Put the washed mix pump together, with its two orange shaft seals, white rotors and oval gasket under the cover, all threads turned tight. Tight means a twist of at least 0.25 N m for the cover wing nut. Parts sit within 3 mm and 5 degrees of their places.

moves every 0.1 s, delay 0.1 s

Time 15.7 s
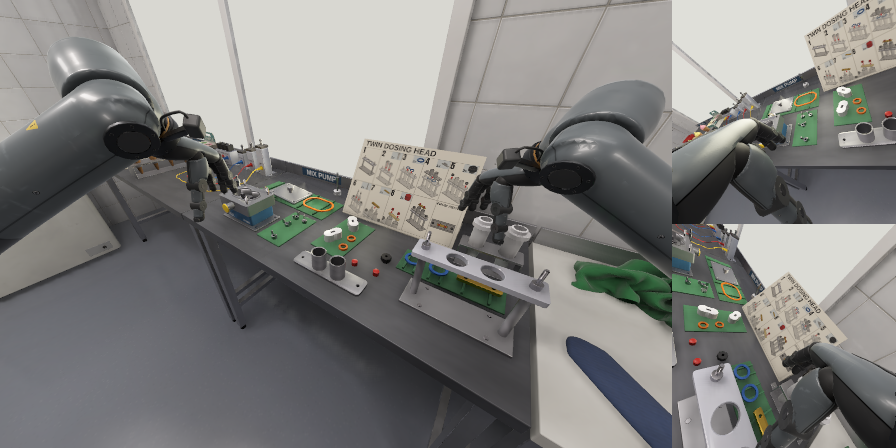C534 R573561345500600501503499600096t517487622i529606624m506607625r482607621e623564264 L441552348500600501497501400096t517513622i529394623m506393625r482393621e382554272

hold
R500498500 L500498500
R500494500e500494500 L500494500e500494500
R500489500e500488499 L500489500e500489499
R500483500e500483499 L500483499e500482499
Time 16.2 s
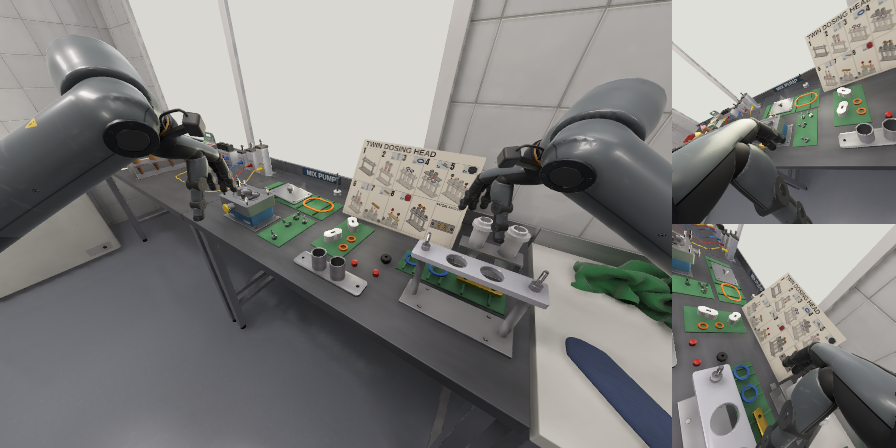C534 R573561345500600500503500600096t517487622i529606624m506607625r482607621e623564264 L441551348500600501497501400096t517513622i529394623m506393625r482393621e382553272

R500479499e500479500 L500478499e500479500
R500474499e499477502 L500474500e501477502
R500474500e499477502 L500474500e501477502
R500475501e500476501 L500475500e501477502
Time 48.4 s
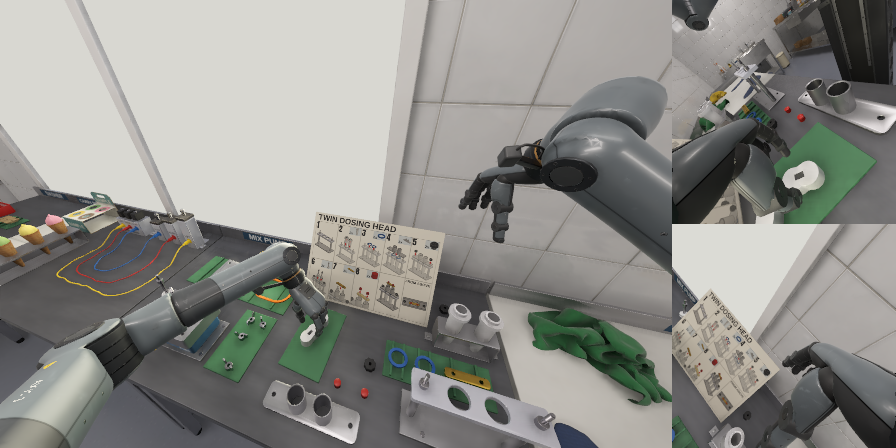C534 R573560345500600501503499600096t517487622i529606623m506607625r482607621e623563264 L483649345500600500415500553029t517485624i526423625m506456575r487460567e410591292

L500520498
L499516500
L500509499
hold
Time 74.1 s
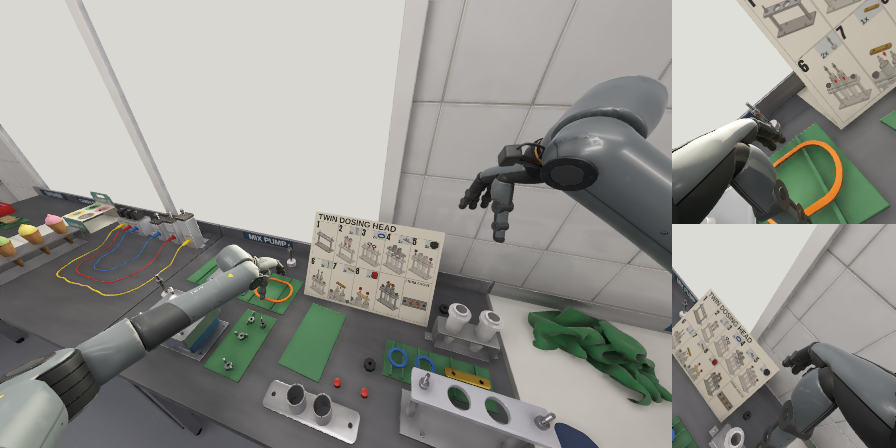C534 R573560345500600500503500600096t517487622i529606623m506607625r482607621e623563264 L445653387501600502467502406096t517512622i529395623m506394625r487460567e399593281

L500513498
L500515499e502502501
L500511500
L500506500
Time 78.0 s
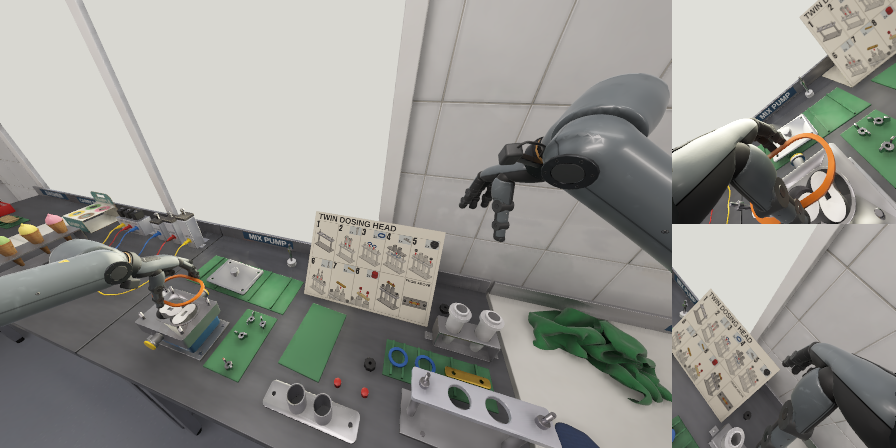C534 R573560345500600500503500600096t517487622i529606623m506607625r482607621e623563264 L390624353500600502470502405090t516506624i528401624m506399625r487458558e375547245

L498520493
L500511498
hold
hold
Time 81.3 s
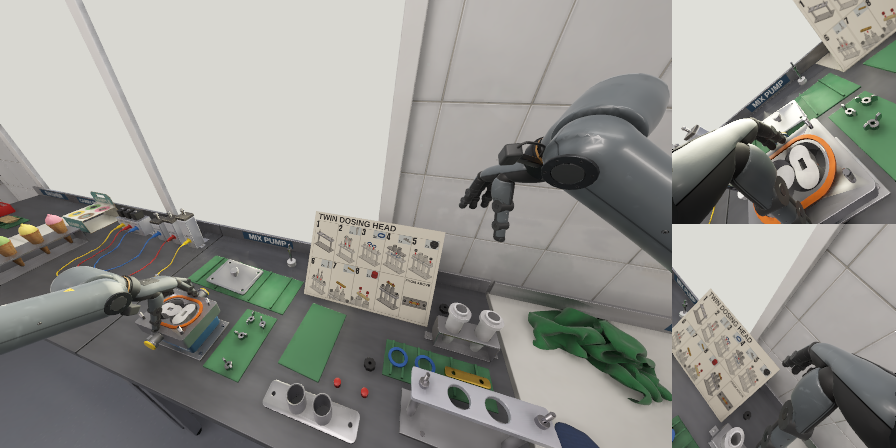C534 R573560345500600501503499600096t517487622i529606623m506607625r482607621e623563264 L389636348500600500472500404096t516512622i529395624m506391624r487459563e374551244

L500488500m500501500r500500502
L500479500i500501500
L500477500m500503500r500500501
L501482500
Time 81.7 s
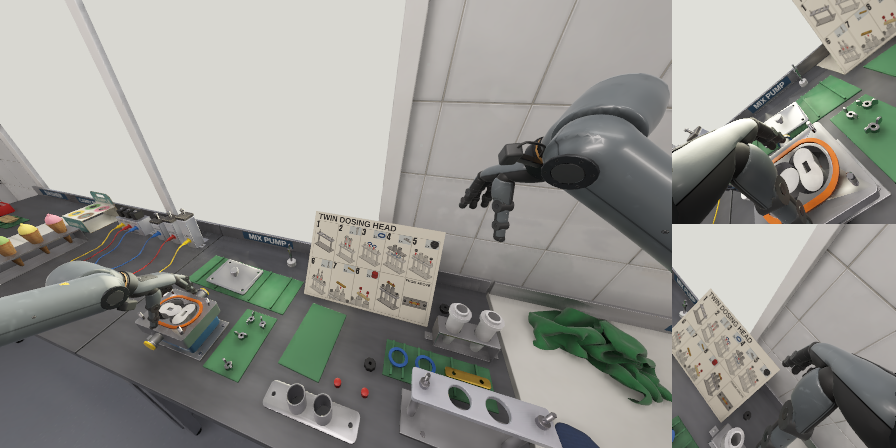C534 R573560345501600500503500600096t517487622i529606623m506607625r482607621e623563264 L389632348500600499472499404096t517511622i529395624m506392625r487460566e375547244

L501490500m500502500
hold
L499500500
hold
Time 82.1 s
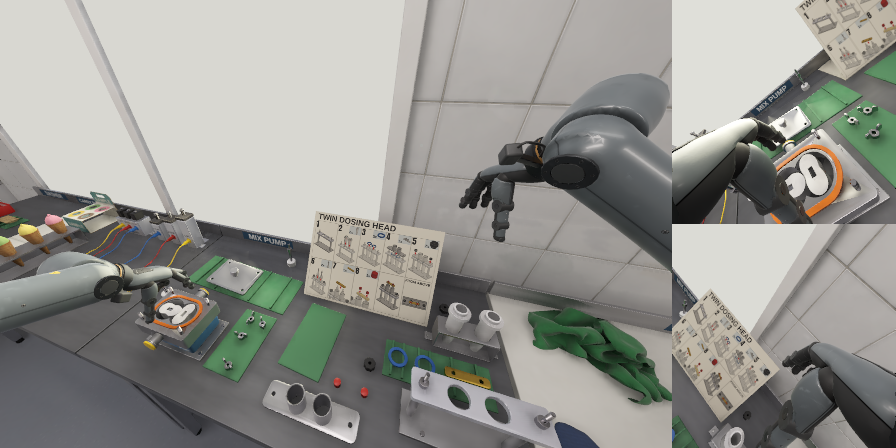C534 R573560345500600500503499600096t517487622i529606623m506607625r482607621e623563264 L389627348500600499472499404096t517511622i529395624m506394625r487460567e375543244

L501499503t500496501i499508501m500503500
L505499512500499500500t500491501i499513501m500509500
L509500523500498500500t500490501i499514501m500511500
L513502535501497501500t500488500i499512500m500511500
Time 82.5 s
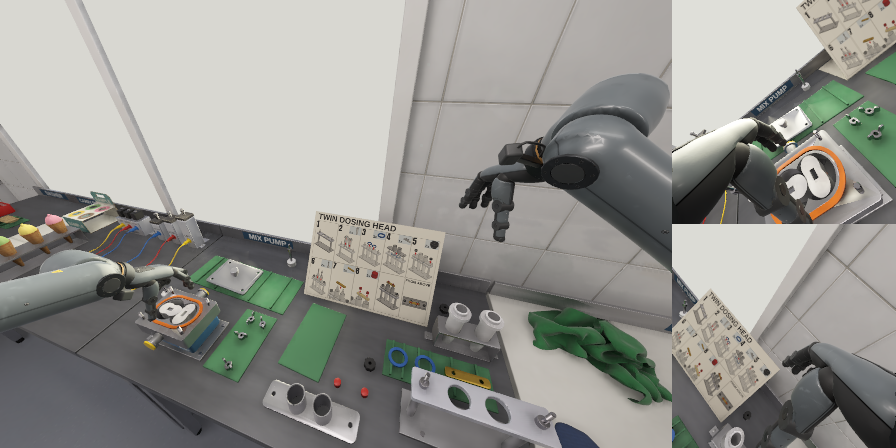C534 R573560345500600501503499600096t517487622i529606623m506607625r482607621e623563264 L389627350500600499472499404090t517507623i528403625m506398625r487460567e375546245

L515503543501495501500t500489500i499512500m500512500
L516504546501494501500t500488500i499511500m500512500
L517505547502494502500t500488500i500505500m500512500
L517507547502495502500t500496500i500503500m500505500
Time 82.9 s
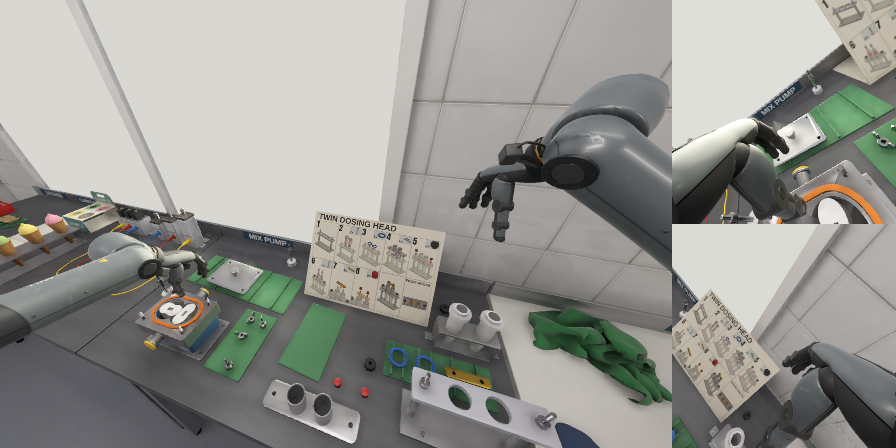C534 R573560345501600501503499600096t517487622i529606623m506607625r482607621e623563264 L396628367499600499478499402060t517493624i527419625m506413625r487460567e376566256

L516510547502495502500t500497500m500505500
L514514547502494502500t500501500m500501500
L511518544502495502500t500496499i500503499m500503499r500500498
L509521539502496502500t500498500i500501500m500501500r500500501
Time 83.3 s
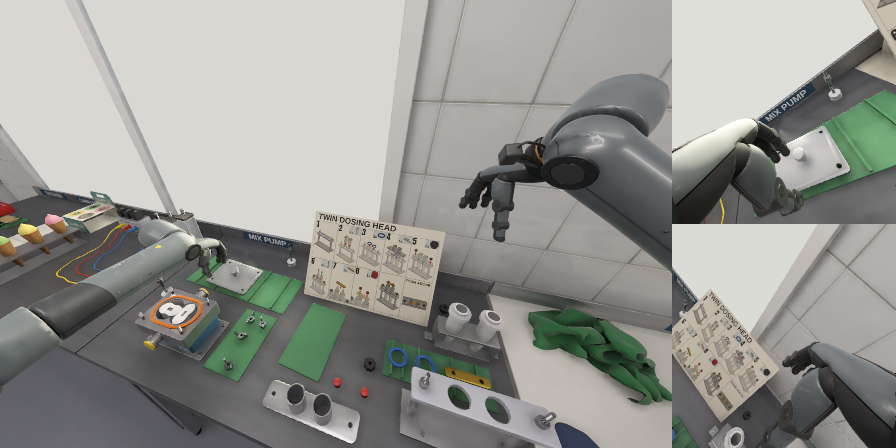C534 R573560345501600501503499600096t517487622i529606623m506607625r482607621e623563264 L402632388497600501486500401049t517487624i526422625m506421625r487460567e387579274

L506523531501496502500t500497500i500501500m500502500r500500501
L503522518t499500500i500499500m500500501r500500501
L501517508i500499500m500500499
L499509501m500499500
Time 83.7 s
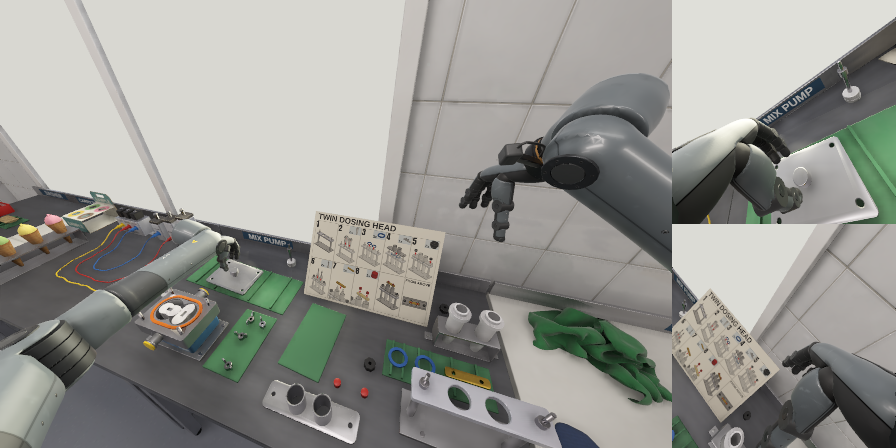C534 R573560345500600500503500600096t517487622i529606623m506607625r482607621e623563264 L405642401495600501491501400045t517484623i526423624m506422625r487460567e400585287

L499503500
hold
hold
L499508501502499500500m500501500
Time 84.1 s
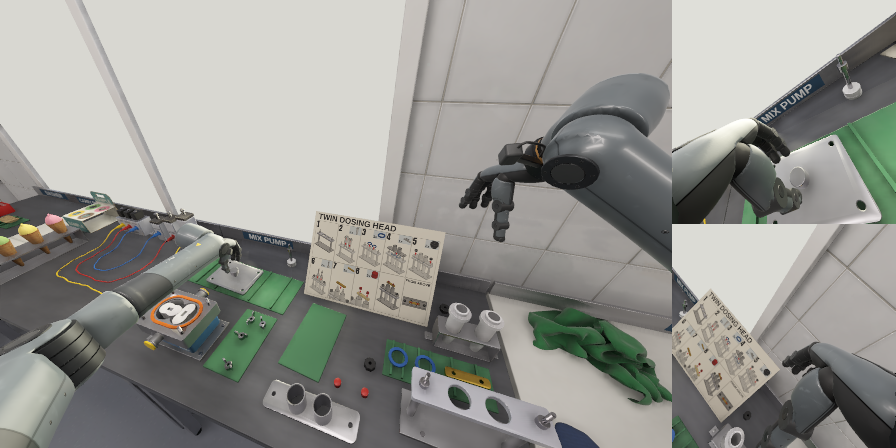C534 R573560345501600501503499600096t517487622i529606623m506607625r482607621e623563264 L405643402495600502491501400047t516485623i526422625m506421625r487460567e400585287

L499516501
L500521500
L500519501501500500500
L500518500
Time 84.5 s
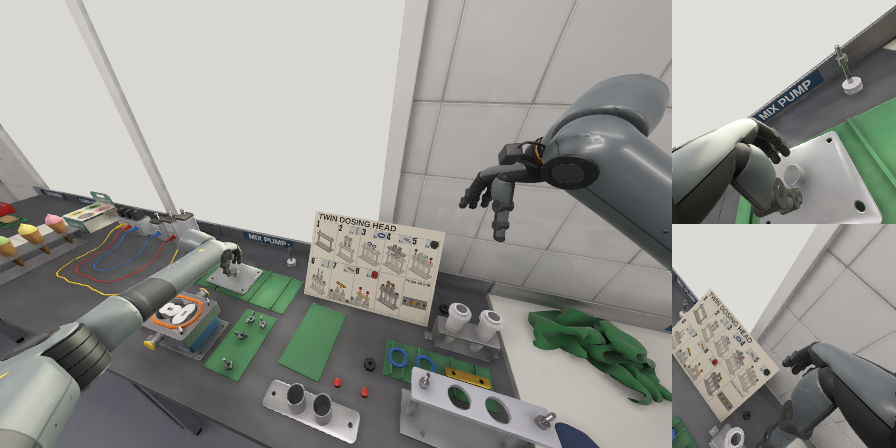C534 R573560345500600500503499600096t517487622i529606623m506607625r482607621e623563264 L405650402495600503492503400046t516485623i526422625m506422625r487460567e403588288

L499515500e504503502
L500509500e502500502
hold
hold
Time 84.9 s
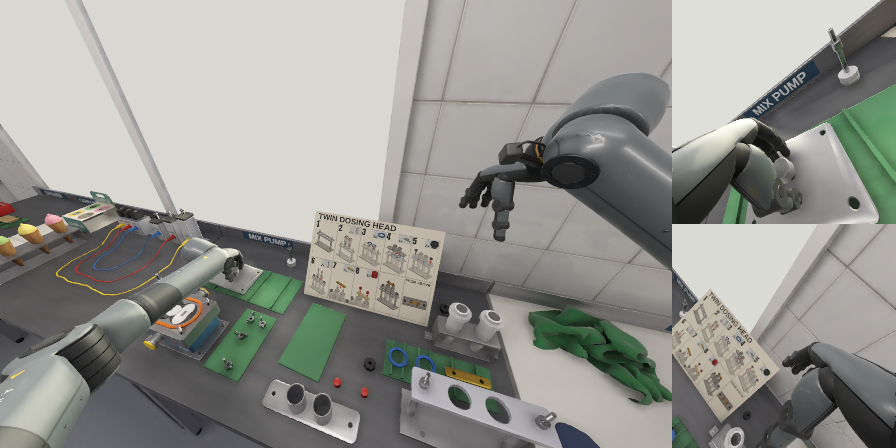C534 R573559345500600500503500600096t517487622i529606623m506607625r482607621e623563264 L405655402495600504492504400046t516485623i526422625m506422625r487460567e404589288

hold
Lt500495500i500505500m500505500
hold
Li500505500m500505500
Lt500496500i500505500m500505500
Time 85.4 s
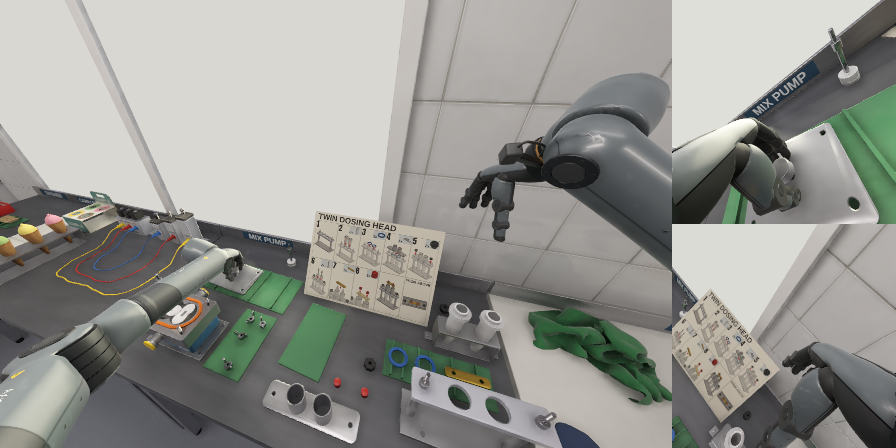C534 R573559345500600500503500600096t517487622i529606623m506607625r482607621e623563264 L405655402495600504492504400038t517481623i526426625m506427625r487460567e404589288

Li500505500m500505500
Lt500497500i500505500m500505500
Lt500496500i500505500m500505500
Lt500496500i500505500m500505500
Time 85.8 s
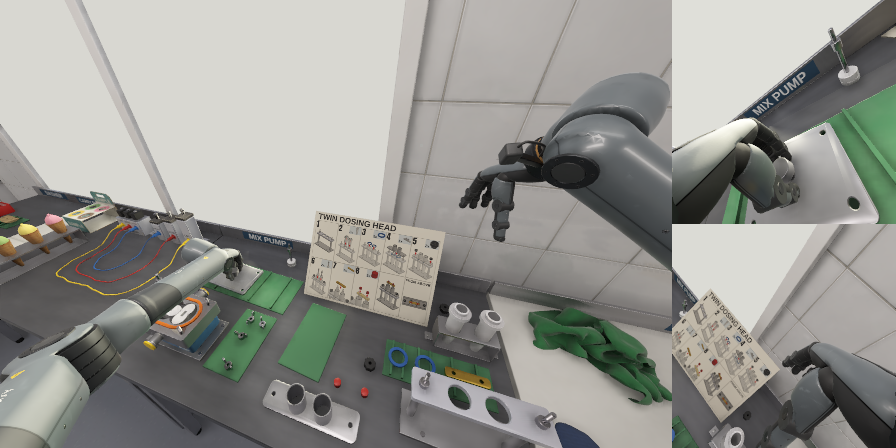C534 R573559345500600500503500600096t517487622i529606623m506607625r482607621e623563264 L405655402495600504492504400027t517477623i525433625m506433625r487460567e404589288

Lt500496500i500505500m500506500
Lt500496500i500503500m500506500
Lt501500500i500501500m500501500
Lt501489497i500506498m500505497r500500498
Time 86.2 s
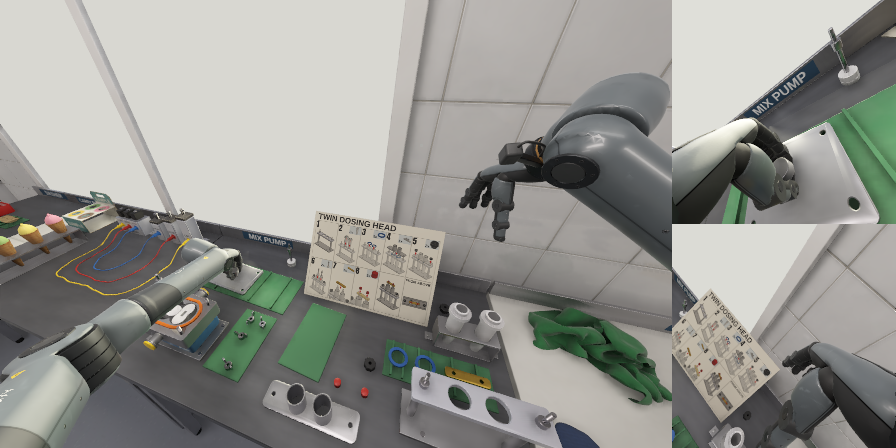C534 R573559345500600500503500600096t517487622i529606623m506607625r482607621e623563264 L405655402495600504492504400021t516474624i525436625m506438625r487460567e404589288

Lt502477493i499512496m500510495r500500497
Lt503469488i499516494m500514493r500500497
L500491499r500500497
L499479499t504471489i499517494m500513494r500500497
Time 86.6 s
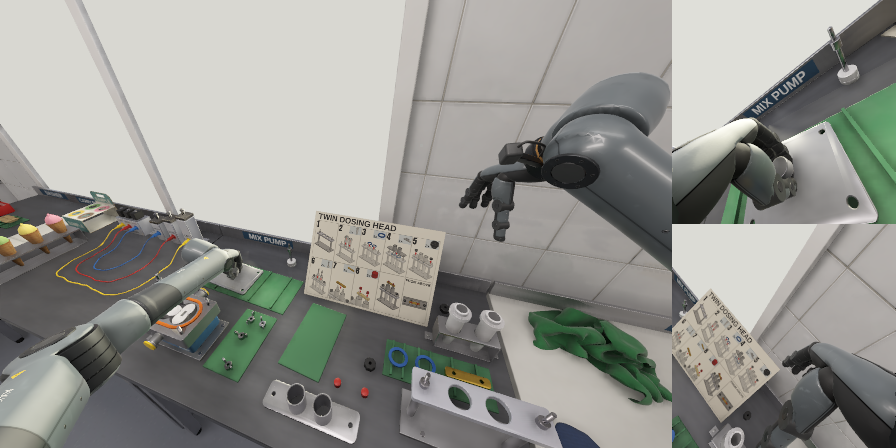C534 R573559345501600500503500600096t517487622i529606623m506607625r482607621e623563264 L405656402495600504492503400015t516470623i525437624m506440624r487460564e404589288

L496462496r500500497
L493446490501499499500r500500497
L490438479
L490439471500499499500r500499497
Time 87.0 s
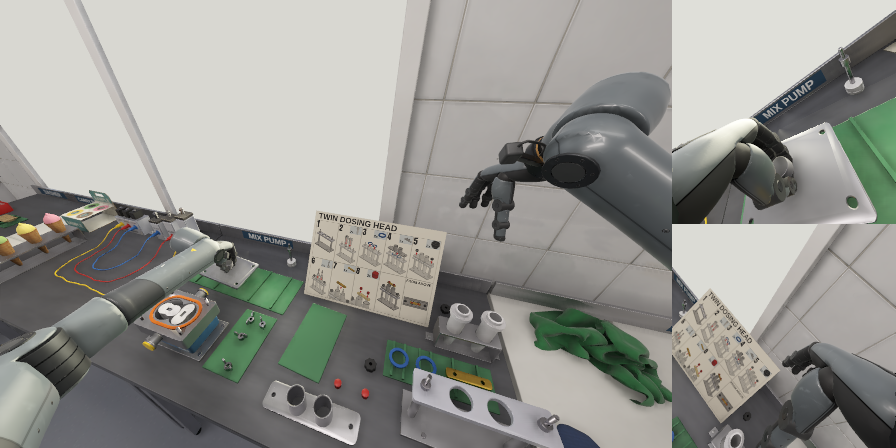C534 R573560345501600500503500600096t517487622i529606623m506607625r482607621e623563263 L402639396496600503493503400015t516470623i525437624m506441624r487460560e394583280

L490448465499499499500
L491456461499499498500e470473465
L491462456499499498500r500499499e472470462
L490467451499499499500e474463456
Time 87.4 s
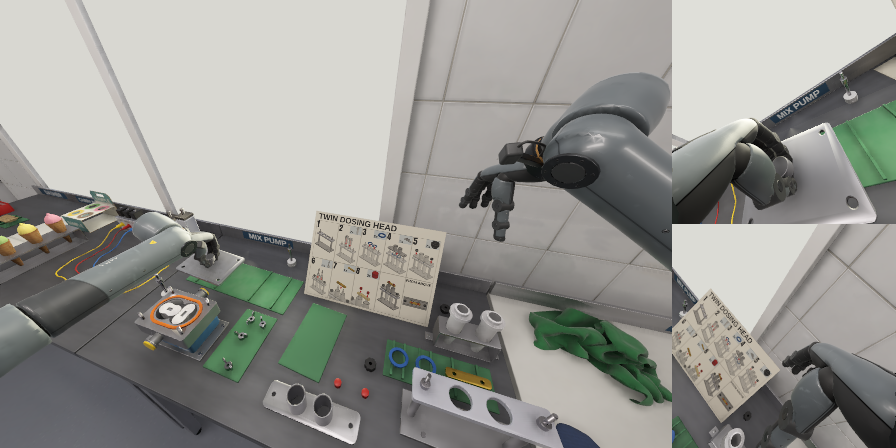C534 R573560345501600500503500600096t517487622i529606623m506607625r482607621e623563263 L398622380498600502495502400015t516470623i525437624m506441624r487458557e381572265

L490476447499499499500e479459455
Re501497499 L489483446499499499500e485449454
L487492448e494438459
L486501453499499499500e505433470
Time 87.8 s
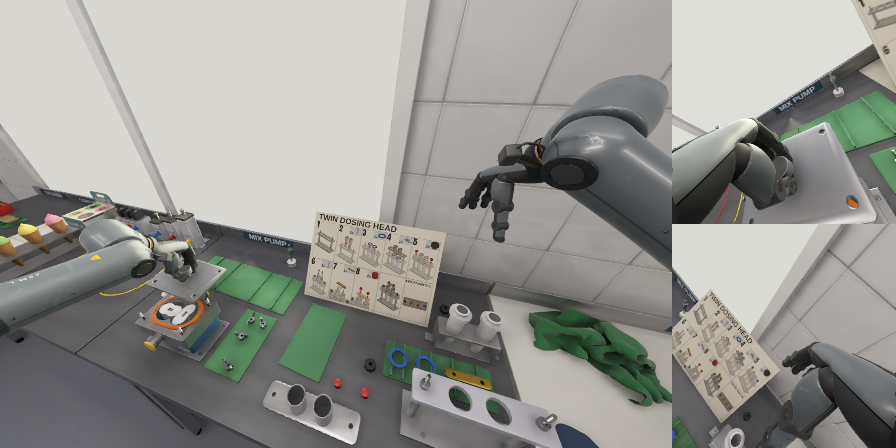C534 R573560345501600500502500600096t517487622i529606623m506607625r482607621e623562263 L393618358499600501496501400015t516470623i525437624m506441624r487458557e375551246

L489506464
L494510479
L497507491
L499501497
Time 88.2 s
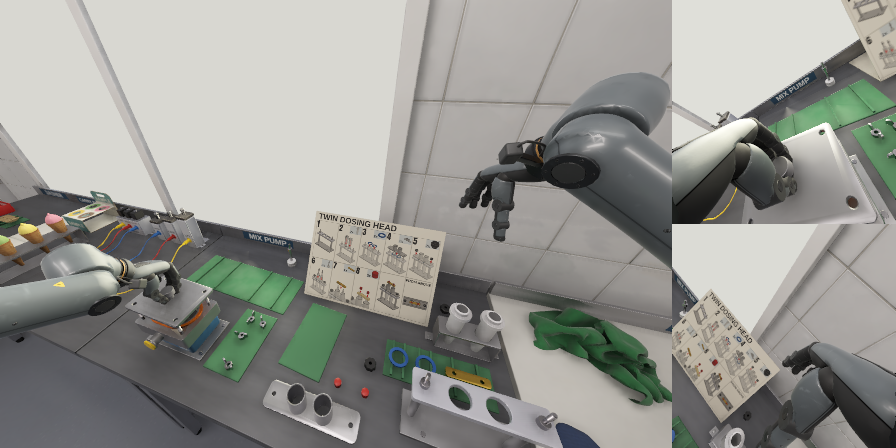C534 R573559345501600500503500600096t517487622i529606623m506607625r482607621e623562263 L389623348500600500497500400015t516471623i525437624m506441624r487458557e377536242

hold
hold
hold
hold
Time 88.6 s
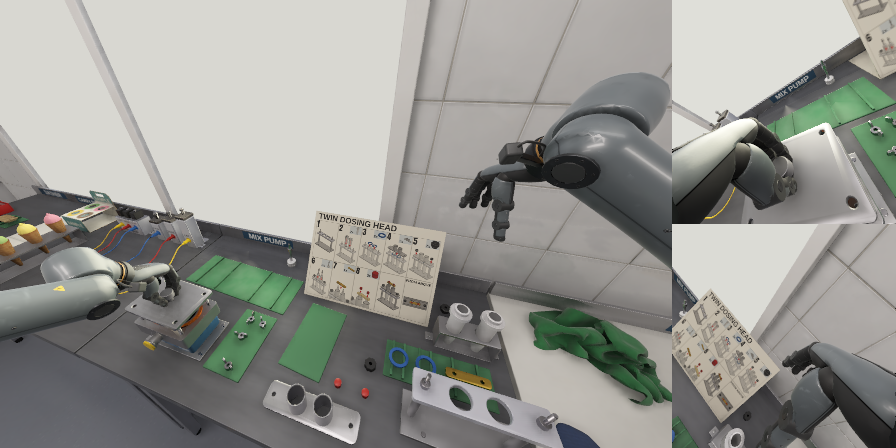C534 R573559345501600500503500600096t517487622i529606623m506607625r482607621e623562263 L389623348500600500497500400015t516471623i525437624m506441624r487458557e378537242

hold
L501493498
hold
hold
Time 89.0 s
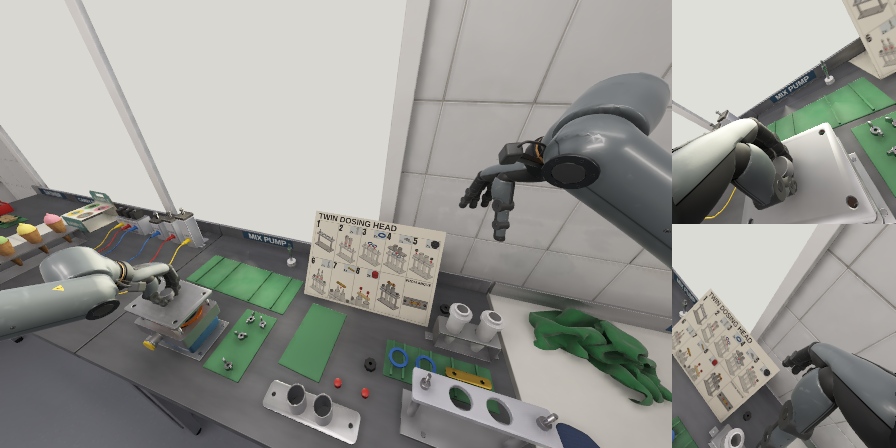C534 R573559345501600500503500600096t517487622i529606623m506607625r482607621e624562263 L389623347500600500497500400015t516471623i525437624m506441624r487458557e378536242

hold
hold
hold
L501496499500500499500
L501499499499500498500
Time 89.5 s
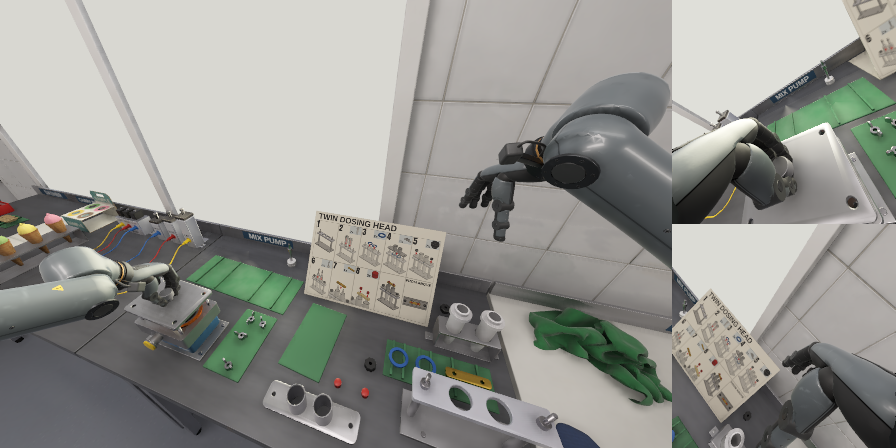C534 R573559345501600500503500600096t517487622i529606623m506607625r482607621e623562263 L389623347500600500497500400015t516471623i525437624m506441624r487458557e378535242

L501500499499500498500
L501500499499500498500
L501500499499500498500
L502500499
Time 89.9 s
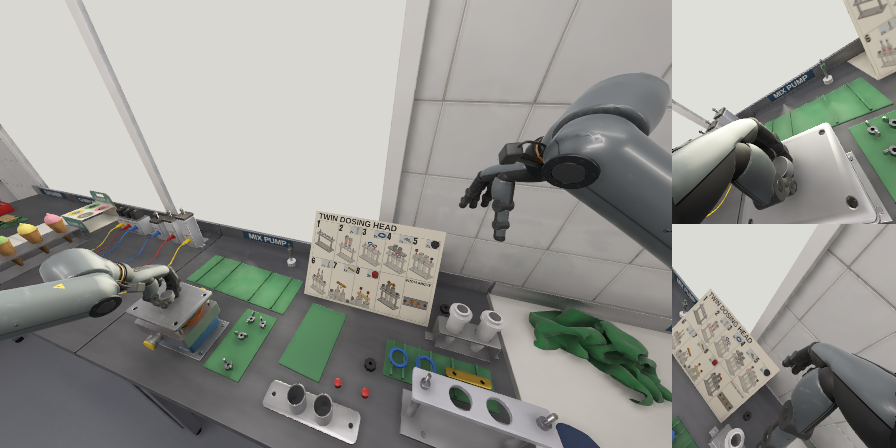C534 R573559345501600500503500600096t517487622i529606623m506607625r482607621e623562263 L389625347503600498497498400015t516471623i525437624m506441624r487458557e377539242

L502499499500500499500
L501500499
L501500499
L501500499
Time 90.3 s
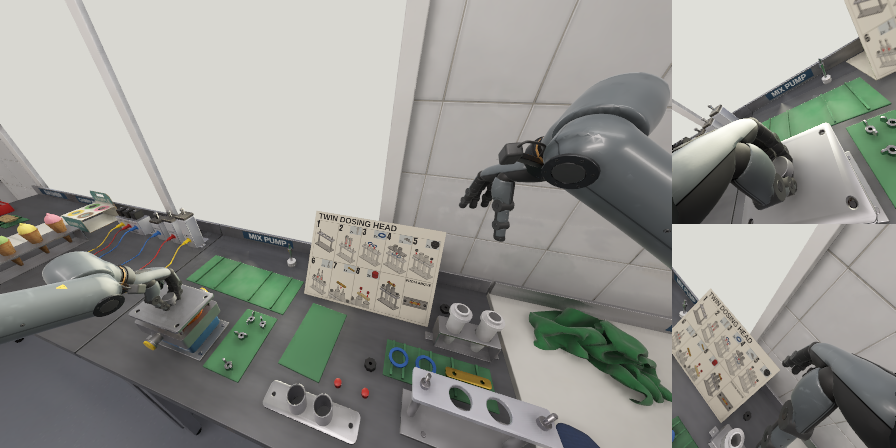C534 R573559345501600500503500600096t517487622i529606623m506607625r482607621e623562263 L389628347505600497497497400015t516471623i525437624m506441624r487458557e376542242

L502500499
L501500499
L501500499
L501500499
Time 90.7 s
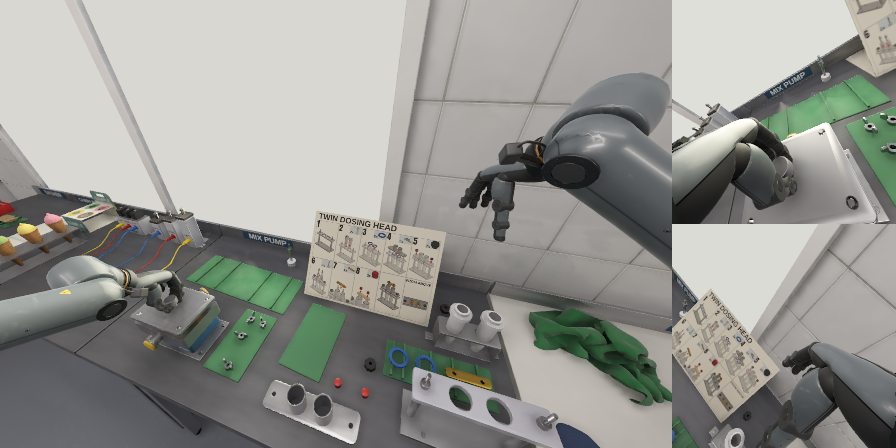C534 R573559345501600500503500600096t517487622i529606623m506607625r482607621e623562263 L389630347505600497497497400015t516471623i525437624m506441624r487458557e375545242

L502500499m500511495r500499499
L501500499
L501500499
L501500498
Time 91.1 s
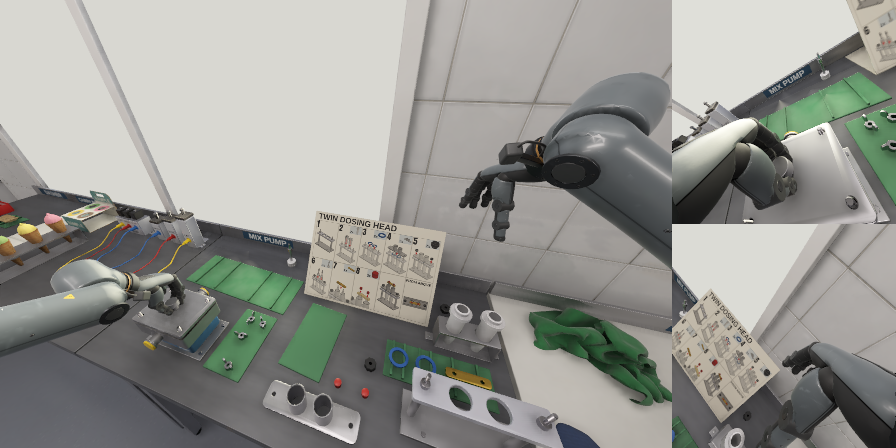C534 R573559345501600500503500600096t517487622i529606623m506607625r482607621e623562263 L389633347505600497497497400015t516471623i525437624m506441624r486457556e375547242

L502500498t505470488
hold
hold
L500495500500500500500
hold
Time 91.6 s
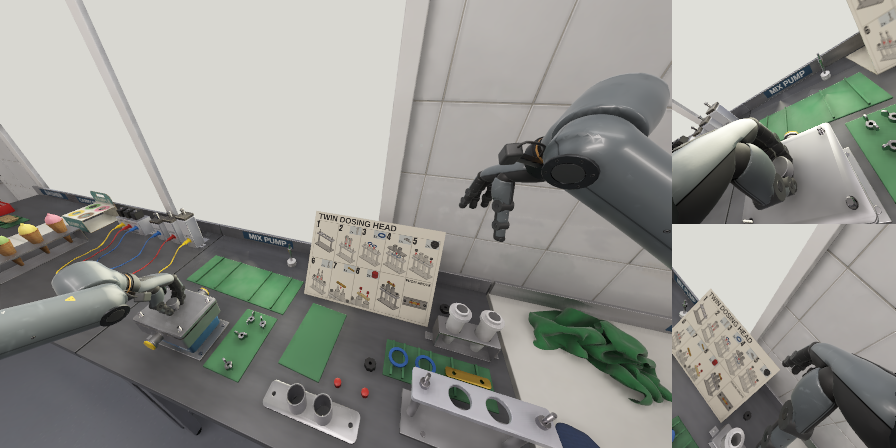C534 R573559345501600500503500600096t517487622i529606623m506607625r482607621e623562263 L389633348505600498497498400015t516471623i525438624m506441624r486457556e375548242

hold
hold
L501495499
hold
hold
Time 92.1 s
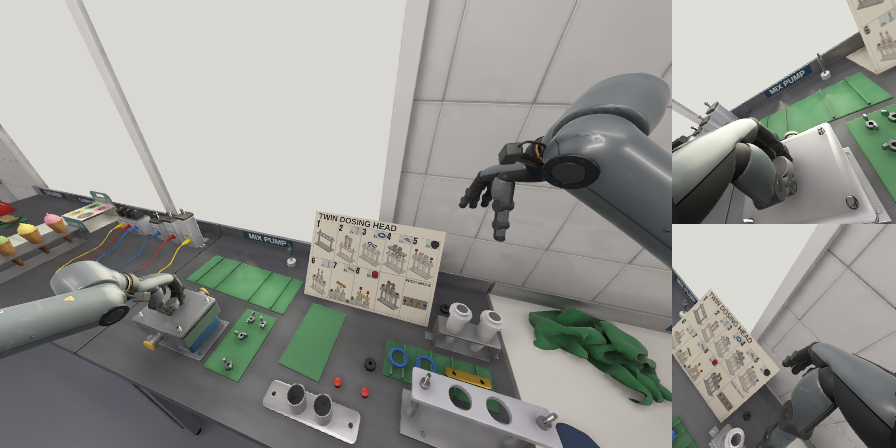C534 R573559345501600500503500600096t517487622i529606623m506607625r482607621e623562263 L389633347505600498497498400015t516471623i525438624m506441624r486457556e375547242

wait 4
L501495499
hold
L501499499t503480493i499512496m500507497
Lt501495499i500503499m500502499
Lt500501500i500499500m500499500
Lt500501500i500499500m500499500
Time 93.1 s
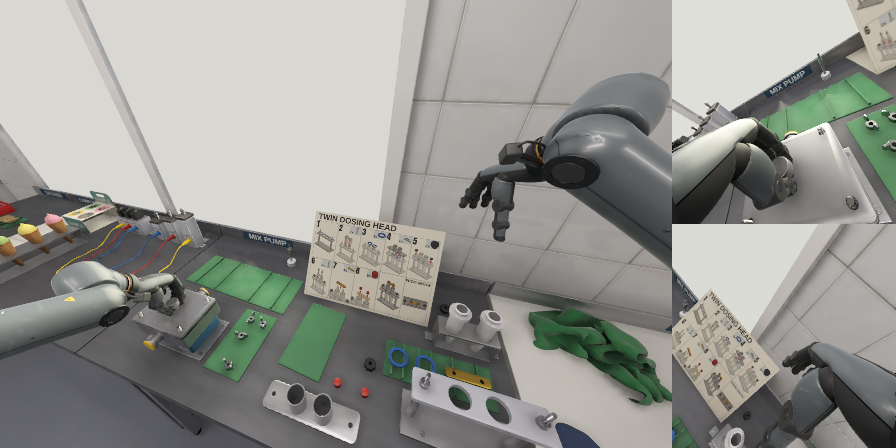C534 R573559345501600500503500600096t517487622i529606623m506607625r482607621e623562264 L389633348505600498497498400016t516471623i525437624m506441624r486457556e374548242

Lt500501500i500498500m500498500
Lt500502500i500498500m500497500
Lt500506500i501493500m500490500r500501503
Lt501511500i501487500m500482500r500501505
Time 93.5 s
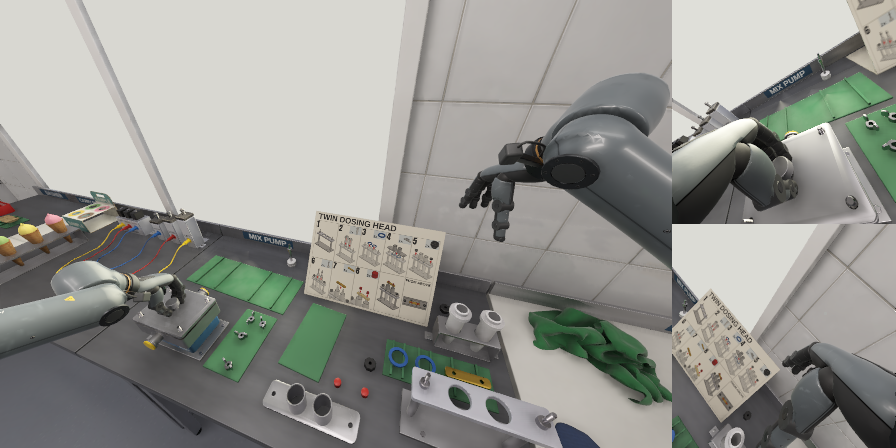C534 R573559345501600500503500600096t517487622i529606623m506607625r482607621e623562264 L389633348505600498497498400022t516474623i525434625m506438624r486457556e374548242

Lt501509500i501488500m500482499r500501505
L500500499t501505500i501495500m500492500r500501505
Lm500500501r500501505
Lm500503501r500501504
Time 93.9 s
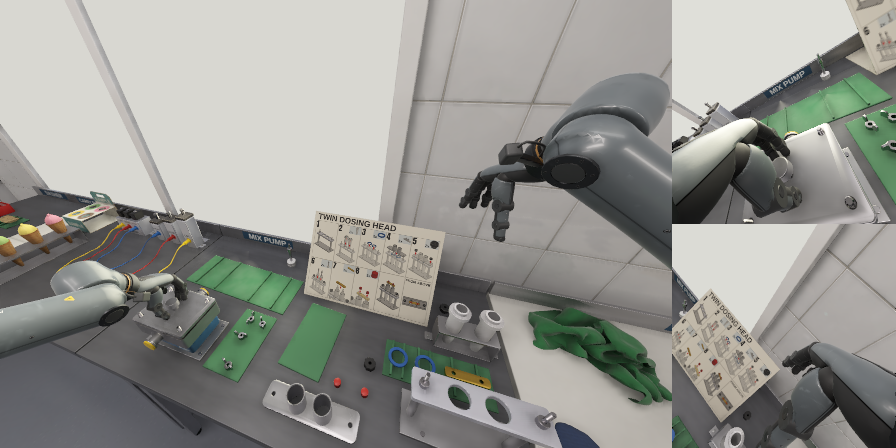C534 R573559345500600500503500600096t517487622i529606623m506607625r482607621e623562264 L389632348505600498497498400046t517484623i526422625m506421624r487459564e374547242

L500499500r500501503
L501494500499500500500
L501487500
L500479500
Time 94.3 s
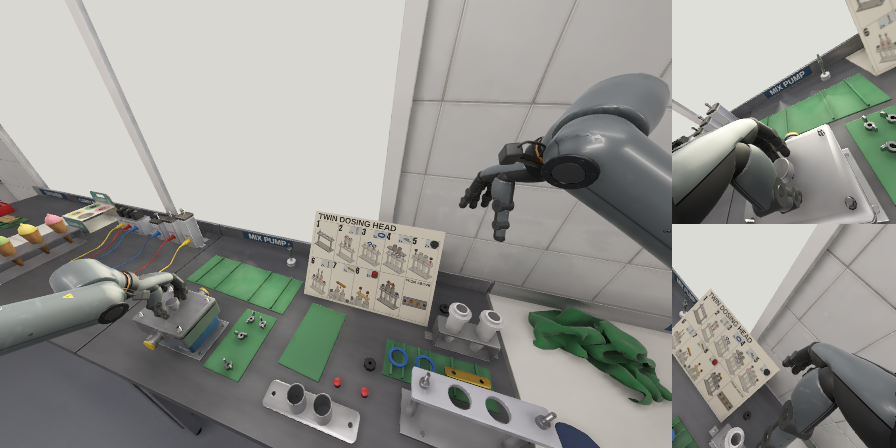C534 R573559345501600500503500600096t517487622i529606623m506607625r482607621e623562264 L389631348505600497497498400045t517484623i526423625m506423625r487460566e375546243

L500476499
L501479499
L501486500
L500493501
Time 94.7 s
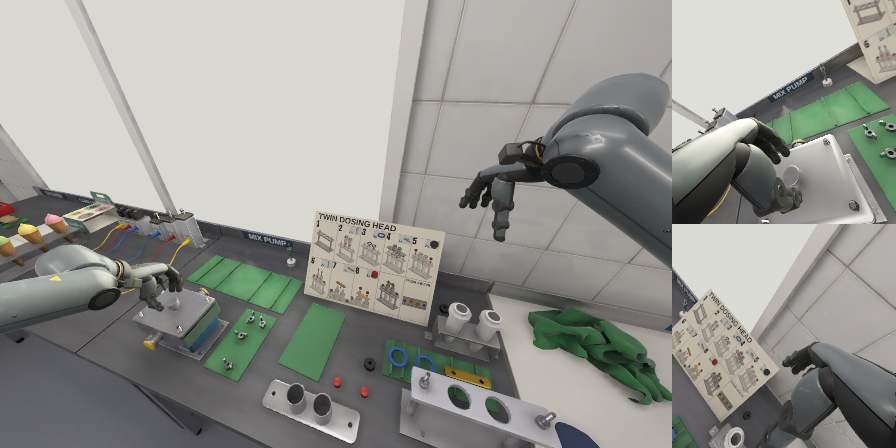C534 R573559345500600501503499600096t517487622i529606623m506607625r482607621e623562264 L389622347505600497497498400045t517484623i526423625m506423625r487460567e377537243

hold
hold
hold
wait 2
L499501500
